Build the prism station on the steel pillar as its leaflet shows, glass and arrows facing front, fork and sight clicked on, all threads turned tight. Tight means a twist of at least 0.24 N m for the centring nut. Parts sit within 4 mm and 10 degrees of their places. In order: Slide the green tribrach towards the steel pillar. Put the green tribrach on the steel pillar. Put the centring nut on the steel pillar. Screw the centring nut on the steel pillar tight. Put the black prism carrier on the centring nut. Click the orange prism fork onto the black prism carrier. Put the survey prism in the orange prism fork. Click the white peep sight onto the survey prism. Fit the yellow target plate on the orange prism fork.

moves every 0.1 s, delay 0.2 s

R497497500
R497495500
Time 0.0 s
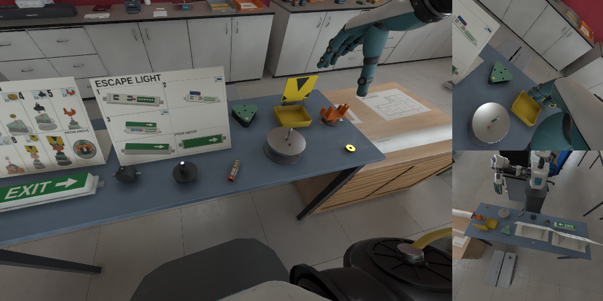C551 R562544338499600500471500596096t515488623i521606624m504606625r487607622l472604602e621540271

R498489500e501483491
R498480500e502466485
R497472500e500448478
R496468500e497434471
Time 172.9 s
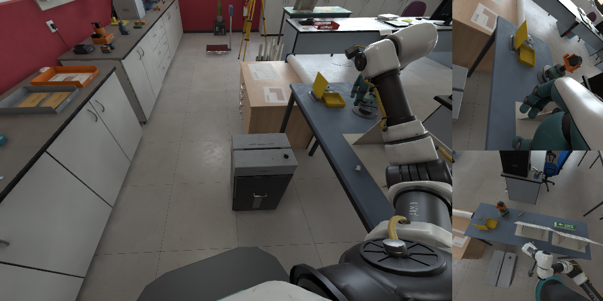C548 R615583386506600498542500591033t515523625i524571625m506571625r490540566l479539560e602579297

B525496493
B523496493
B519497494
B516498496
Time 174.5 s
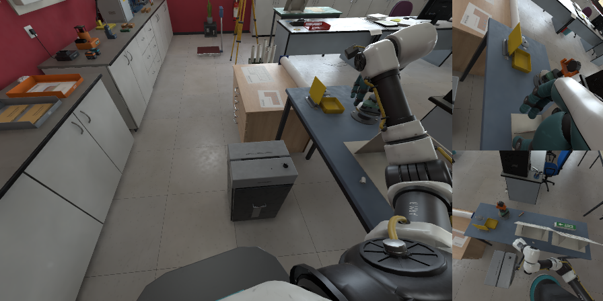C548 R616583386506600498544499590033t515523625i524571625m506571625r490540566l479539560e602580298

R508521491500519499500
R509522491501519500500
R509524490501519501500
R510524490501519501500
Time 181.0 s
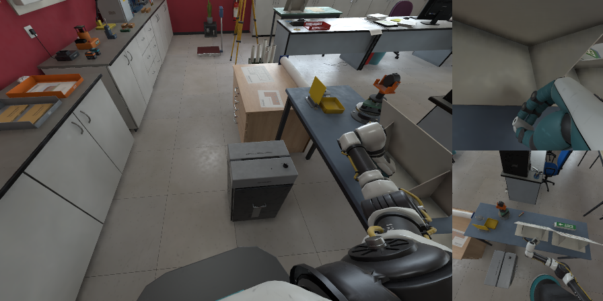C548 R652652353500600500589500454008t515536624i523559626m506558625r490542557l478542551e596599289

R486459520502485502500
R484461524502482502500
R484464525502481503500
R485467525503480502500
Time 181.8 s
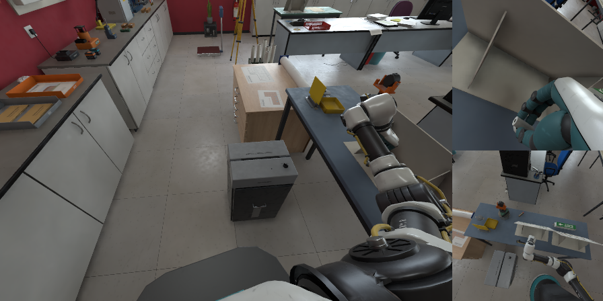C548 R643627369495600504600505492008t515536624i523559626m506558625r490542556l478542551e602591290

R490470520504480499500
R491469519504480498500
R491468518504480498500
R492468518504481498500
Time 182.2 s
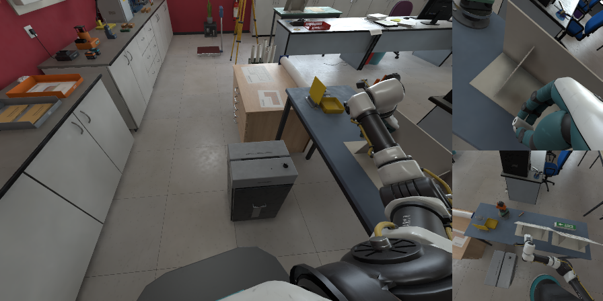C548 R639615378494600506598505520008t515536624i523559626m506558625r490542556l478542551e603588292

R493467517505481497500
R494466516505481496500
R496464514505481496500
R497463513505481496500
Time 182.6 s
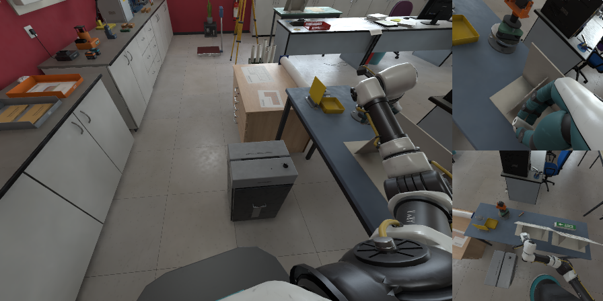C548 R636603386495599510589500546008t515536624i523559626m506558625r490542556l478542551e603584293

R499462512506481495500
R500462511507482494500
R502461509507483494500t501517494i499491497r500501499
R502465507507486495500
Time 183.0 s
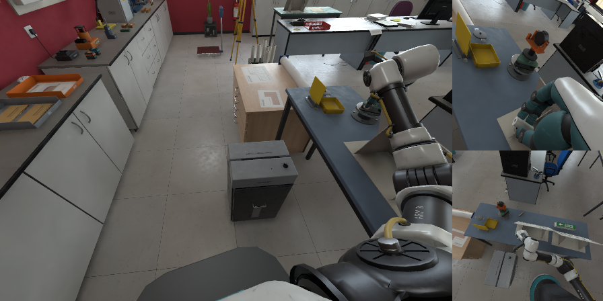C548 R635589392498599516573491568008t515536624i523559626m506558625r490542556l478542551e605578294

R502472504506489496500
R501484502
R500492500
hold
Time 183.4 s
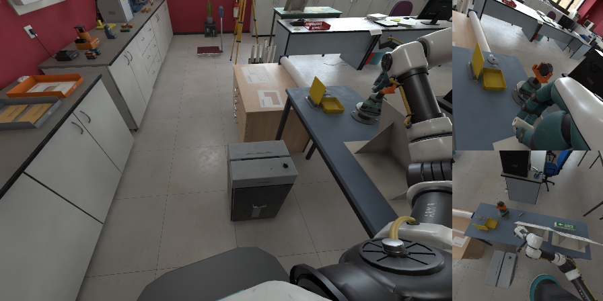C548 R637576395501597524557480579008t515535624i524558626m506558625r490543556l478542551e608573294

hold
hold
B497500501
B491500503
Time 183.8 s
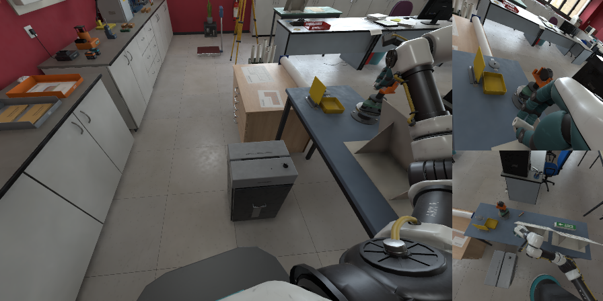C548 R637575396501597525556479580008t515535624i524558626m506559625r490543556l478542551e608572294

B484500505
B477500507
B470499509
R499498495500499500500 B464499511
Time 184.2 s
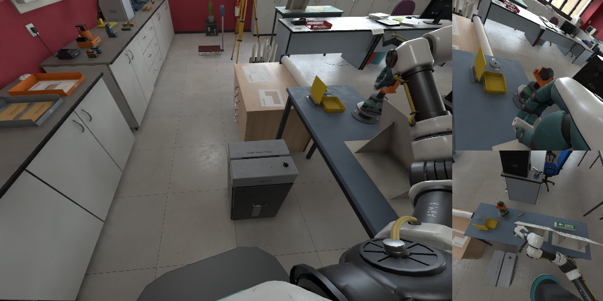C549 R637575395501597525556479580008t515535624i524558626m506559625r490543556l478542551e608572292

B459499513
B454499515
B448499517
B443499518
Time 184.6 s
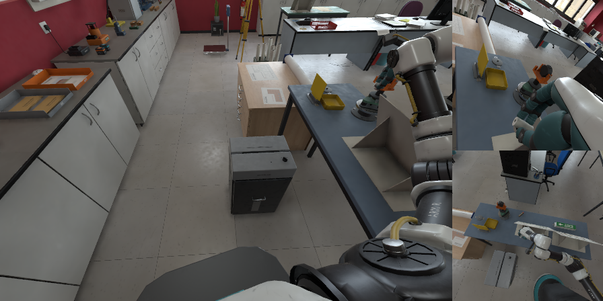C548 R637574395501597525555479581008t515535624i524558626m506559625r490543556l478542551e608572293

B439499519
B436499520
B434499521
B430498522
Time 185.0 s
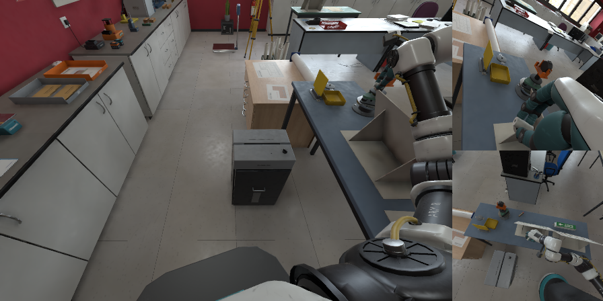C548 R637575395501597525555479581008t515535624i524558626m506559625r490543556l478542551e609572293

B430498522
B428498523
B428498523
B427498523
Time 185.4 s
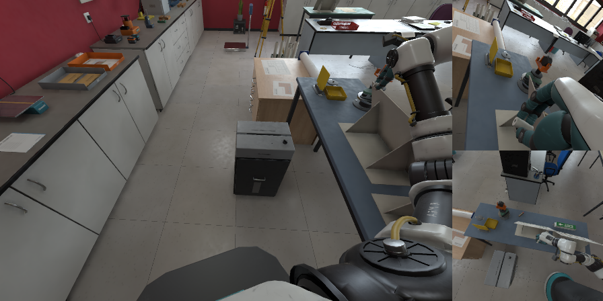C548 R637575396501597525555479581008t515535624i524558625m506559625r490543556l478542551e608572294

B429498522
B431498522
B431498522
B434499521
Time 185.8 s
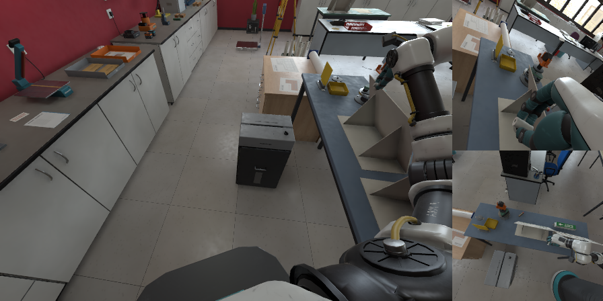C548 R637574396501597525555479581008t515535624i524558625m506559625r490543556l478542551e608572295

B437499520
B441499519
B446499517
B450499516
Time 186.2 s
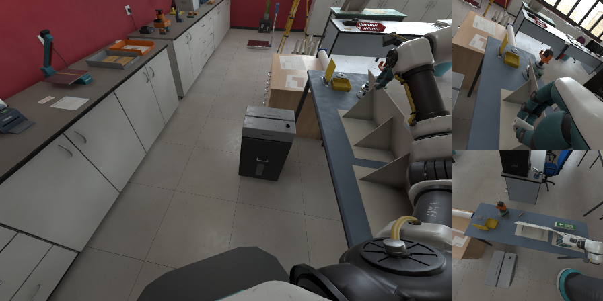C548 R637575396501597525555479581008t515535624i524558625m506559625r490543556l478542551e608572294

B455499514
B461499512
B467499511
B474500509
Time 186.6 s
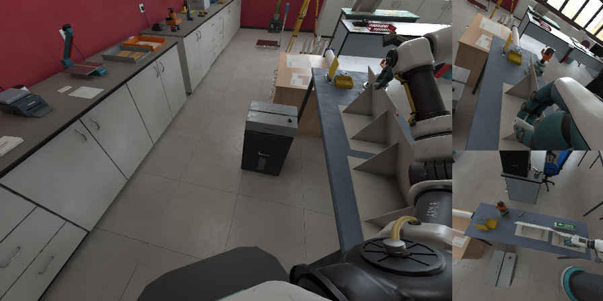C548 R637574396501597525555479581008t515535624i524558625m506559625r490543556l478542551e608572295

B480500506
B486500504
B493500502
hold
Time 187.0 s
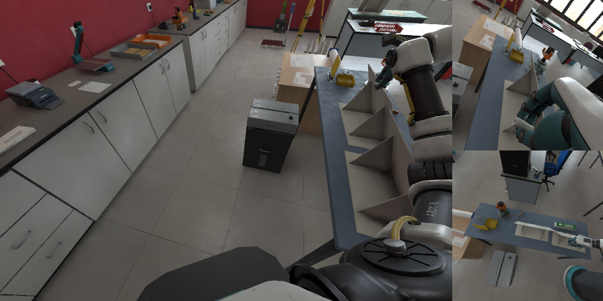C548 R637575396501597525555479581008t515535624i524558625m506559625r490543556l478542551e607573295

B499499501
Rt503517494m499491496 B498498501
B496497502
B494496502
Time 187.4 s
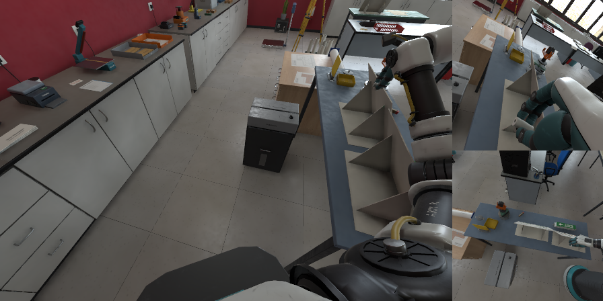C548 R637575396501597525555479581008t515535624i524558625m506559625r490543556l478542551e608572294

B493496503
B491495503
B490494503
B489493504
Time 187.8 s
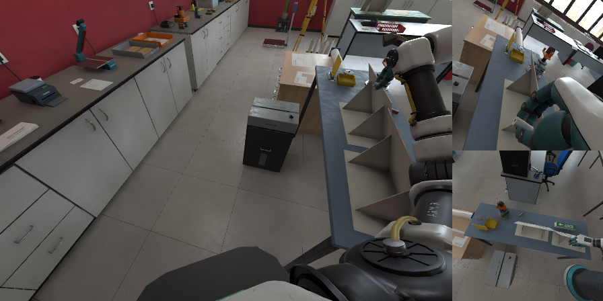C548 R637575396501597525555479581008t515535624i524558626m506558625r490543556l478542551e608572294

B487492505
B486491506
B485490506
B484489506
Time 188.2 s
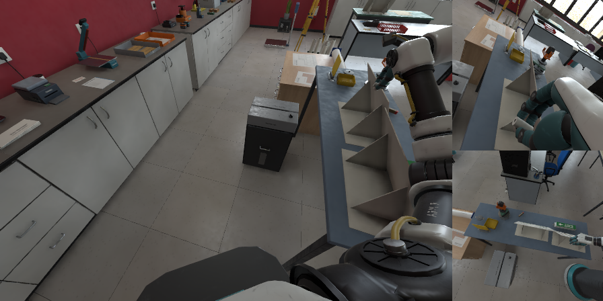C548 R637575396501597525555479581008t515535624i524558626m506558625r490543556l478542551e608572294

B482488507
Rt501517494m500492496 B481488507
B479487508
B478486508
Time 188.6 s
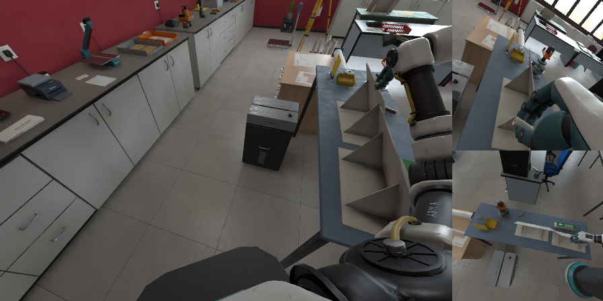C548 R637575396501597525555479581008t515535624i524558626m506558625r490543556l478542551e608572294

B477485509
B476485509
B475483509
R499498498 B474483510
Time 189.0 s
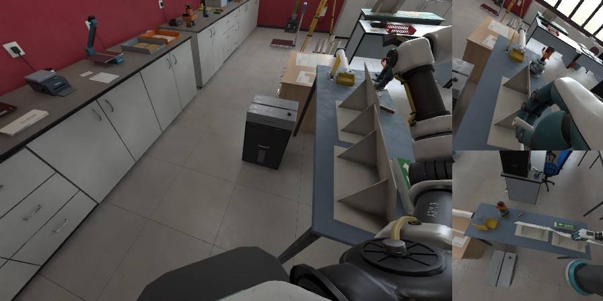C548 R637575396501597525555479581008t515535624i524558626m506558625r490543556l478542551e608572294

B472482511
B471482511
B471481511
B470480511
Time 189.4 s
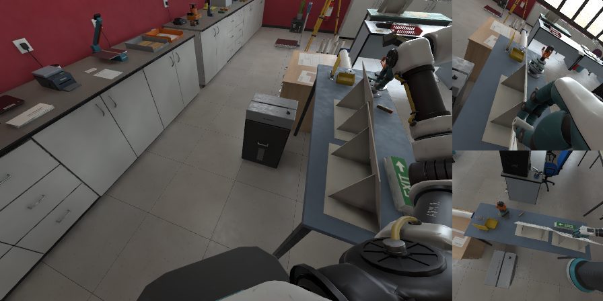C548 R637575396501597525555479581008t515535624i524558626m506558625r490543556l478542551e608572294

B469480512
B468479512
B468479512
B466478513
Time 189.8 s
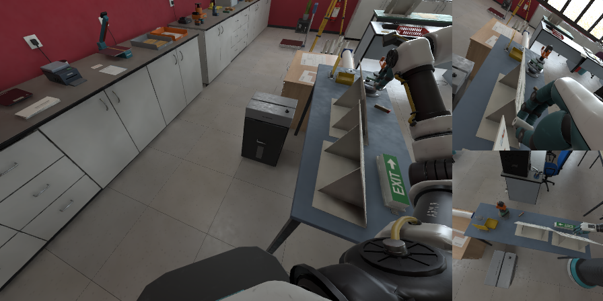C548 R637575396501597525555479581008t515535624i524558626m506558625r490543556l478542551e608572294

B465477514
B464477514
B464477513
B463476514
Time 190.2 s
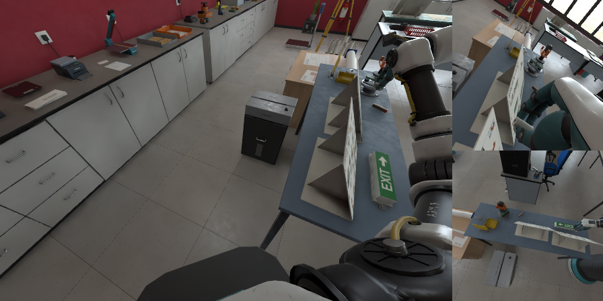C548 R637575396501597525555479581008t515535624i524558626m506558625r490543556l478542551e608572294

B463475514
B462475515
B462475515
B461475515
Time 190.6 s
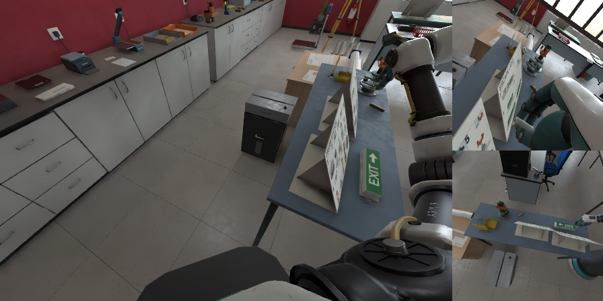C548 R637575396501597525555479581008t515535624i524558626m506558625r490543556l478542551e608572294

B461475515
B460474515
B460474515
B460474515
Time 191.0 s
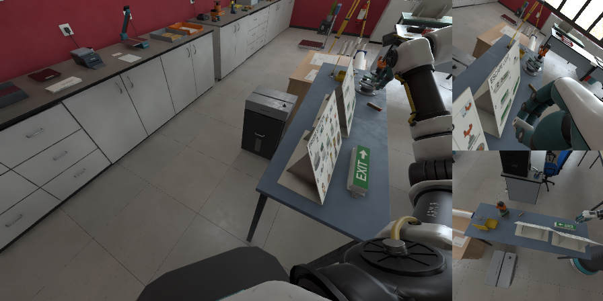C548 R637575396501597525555479581008t515535624i524558626m506558625r490543556l478542551e608572294

B459473516
B459473516
B459473515
B459473515
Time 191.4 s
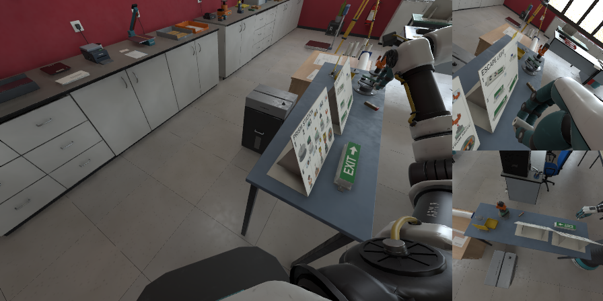C548 R637575396501597525555479581008t515535624i524558626m506558625r490543556l478542551e608572294

B459473516
B459473516
B458473516
B459474515
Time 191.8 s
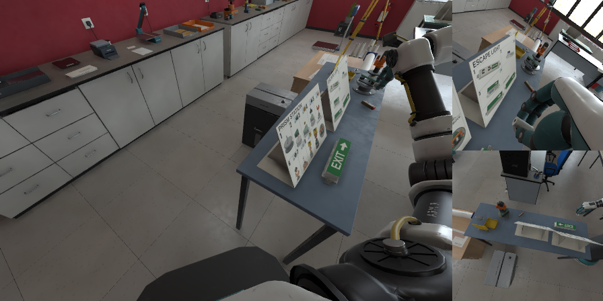C548 R637575396501597525555479581008t515535624i524558626m506558625r490543556l478542551e607572294

B459473516
B460473516
B460473515
Rt500516494 B460474515
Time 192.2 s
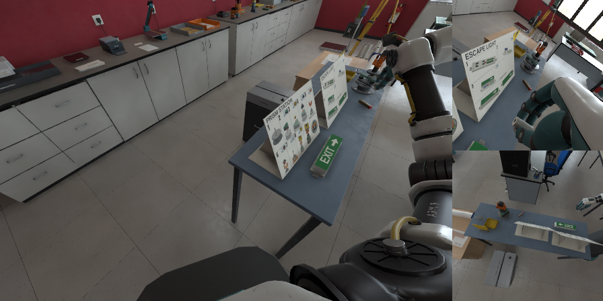C548 R637575396501597525555479581008t515535624i524558626m506558625r490543556l478542551e608572294

B460474515
B460474515
B461475515
B462475515
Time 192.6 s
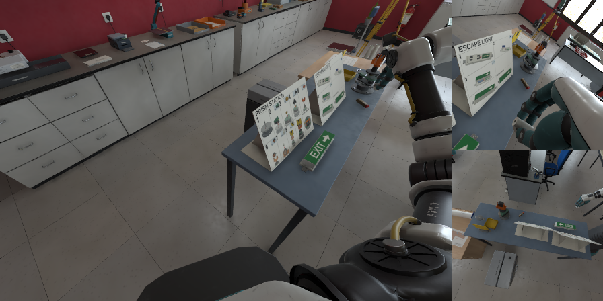C548 R637575396501597525555479581008t514535624i524558625m506558625r490543556l478542551e608572294

B462475514
B462475515
B463476514
B464477513
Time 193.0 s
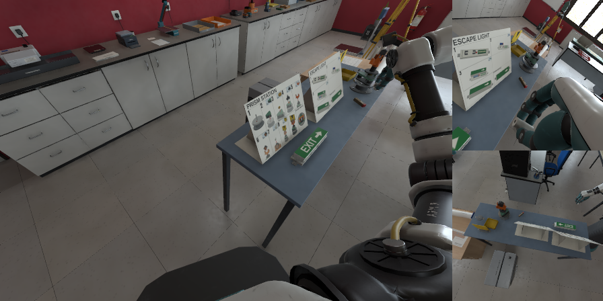C548 R637575396501597525555479581008t514535624i524558625m506558625r490543556l478542551e608572294

B465477514
Rt502517494 B465477514
B466478513
B467479512
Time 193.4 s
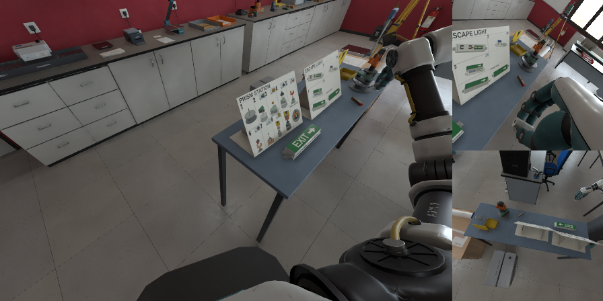C548 R637575396501597525555479581008t514535624i524558625m506558625r490543556l478542551e608572294

B468479512
B469479512
B469480512
B470481512
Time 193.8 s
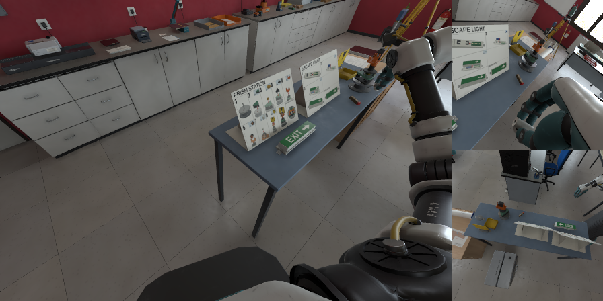C548 R637575396501597525555479581008t514535624i524558625m506558625r490543556l478542551e608572294

B471482511
B472482510
B474483510
B475484510
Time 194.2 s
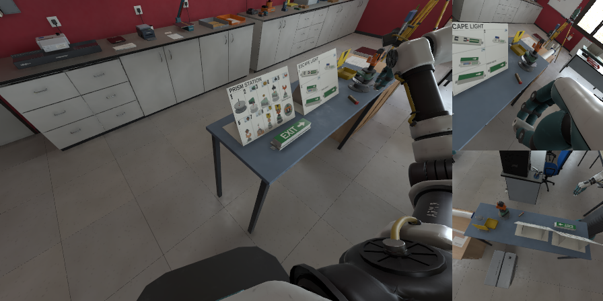C548 R637575396501597525555479581008t514535624i524558625m506558625r490543556l478542551e608572294

B476484509
B478485508
Rt503517494 B479486508
B479487508
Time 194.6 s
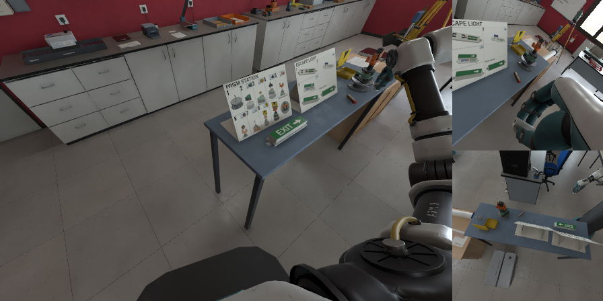C548 R637575396501597525555479581008t514535624i524558625m506558625r490543556l478542551e608572294

B480488508
B482489507
B484489506
B485490506
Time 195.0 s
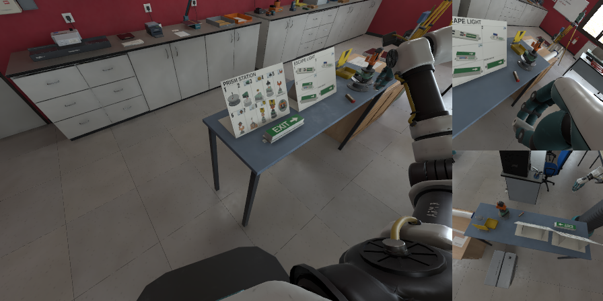C548 R637575396501597525555479581008t515535624i524558625m506558625r490543556l478542551e608572294

B486491505
B487492505
B488493505
B490493504
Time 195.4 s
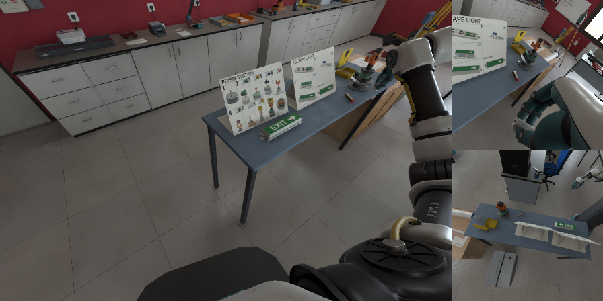C548 R637575396501597525555479581008t515535624i524558625m506558625r490543556l478542551e608572294

B492494503
B493495502
B494497502
B495497502
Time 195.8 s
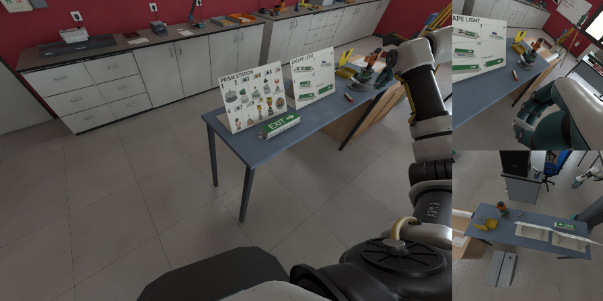C548 R637574396501597525555479581008t515535624i524558625m506558625r490543556l478542551e608572294

hold
B499499501
hold
B500497501
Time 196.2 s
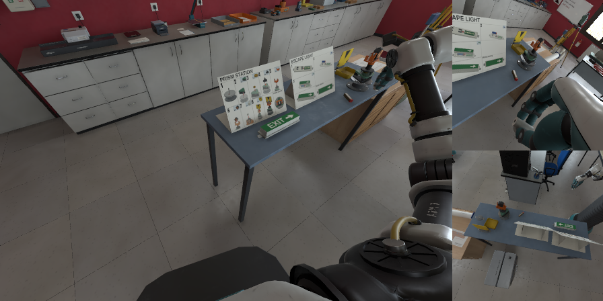C548 R637574396501597525555479581008t515535624i524558625m506558625r490543556l478542551e608572294

B500494501
B501491503
B501488504
B502485505
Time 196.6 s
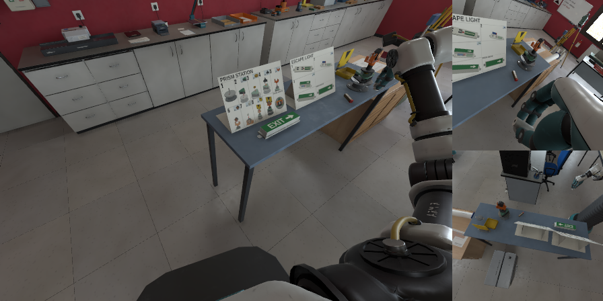C548 R637574396501597525555479581008t515535624i524558625m506558625r490543556l478542551e609572294

B502482506
B502480507
B502477508
B503474508
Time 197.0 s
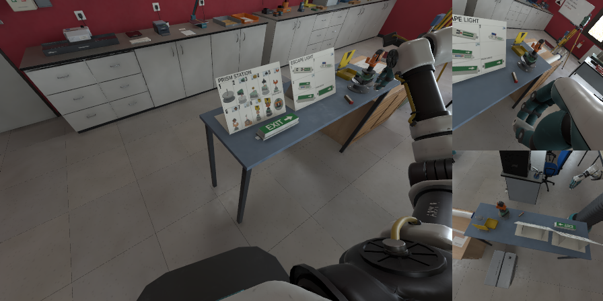C548 R637575396501597525555479581008t515535624i524558625m506558625r490543556l478542551e608572294

B503471509
B503468510
B504466511
B504464512
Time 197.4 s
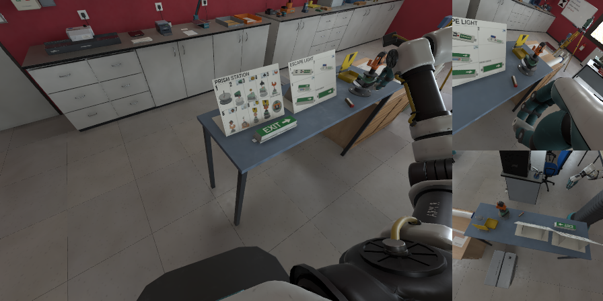C548 R637574396501597525555479581008t515535624i524558625m506558625r490543556l478542551e608572294

B504462513
B504460513
B505458514
B505456514
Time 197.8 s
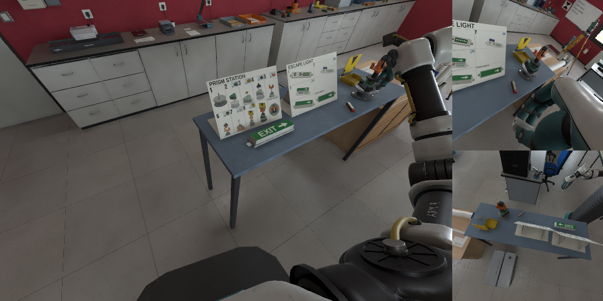C548 R637575396501597525555479581008t515535624i524558625m506558625r490543556l478542551e608572294

B505455515
B505453516
B505452516
B505451516
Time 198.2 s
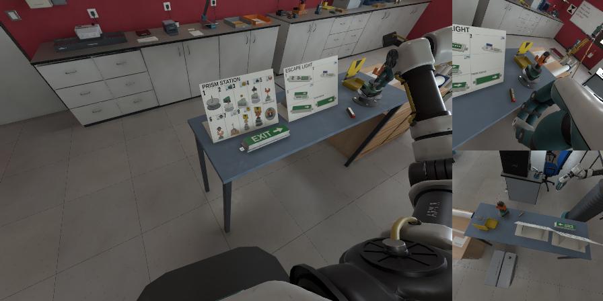C548 R637575396501597525555479581008t515535624i524558625m506558625r490543556l478542551e608572294

B506450516
B506449517
B506449517
B506448517
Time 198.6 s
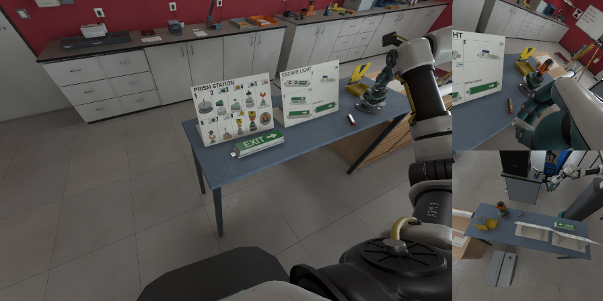C548 R637574396501597525555479581008t515535624i524558625m506558625r490543556l478542551e608572294

B506448517
B505447517
B505448517
B506449517
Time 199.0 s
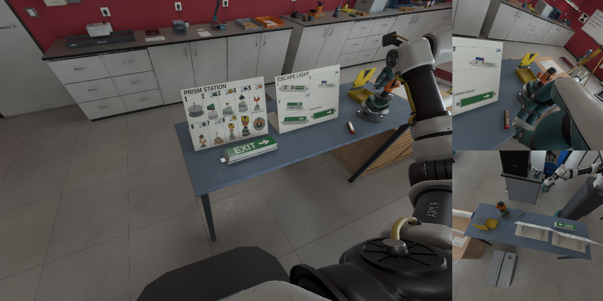C548 R637575396501597525555479581008t515535624i524558625m506558625r490543556l478542551e608572294

B506449517
B506449517
Rt501516495m499493497 B506451516
B505451516
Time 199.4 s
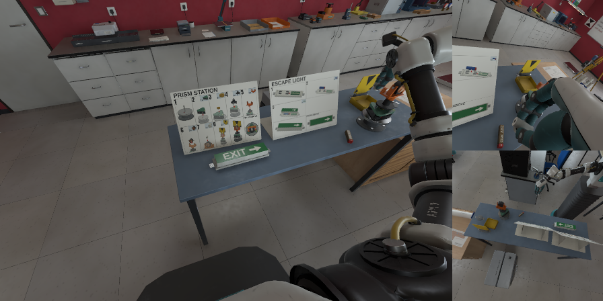C548 R637574396501597525555479581008t515535624i524558625m506558625r490543556l478542551e608572294

B505452516
B505454515
B505455514
B505457514
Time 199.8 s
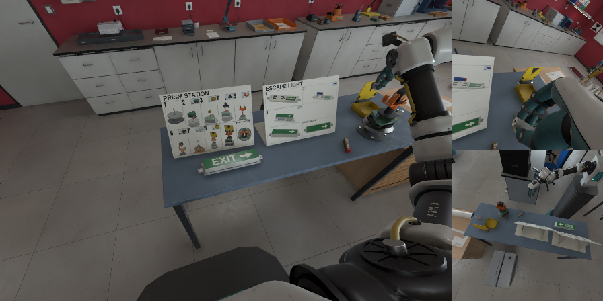C548 R637575396501597525555479581008t515535624i524558625m505558625r490543556l478542551e607572294

B504459513
B504460513
B504463512
B504466512
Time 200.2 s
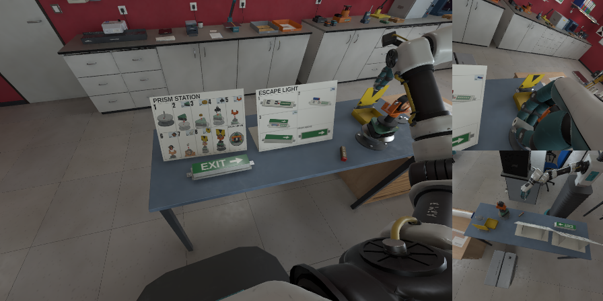C548 R637575396501597525555479581008t514535624i524558625m505558625r490543556l478542551e608572294

B503468511
B503470510
B503473509
B503476508
